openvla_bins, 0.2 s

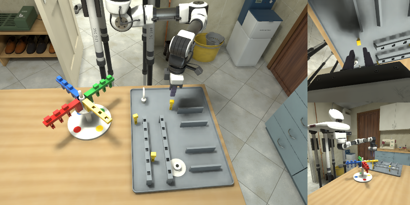R 80 -51 850, -5 63 77, 4 77 -63, 26. Base. Camera 761, 5 -63 -78

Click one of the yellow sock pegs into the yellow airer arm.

131 140 142 126 132 132 60 128 128 128
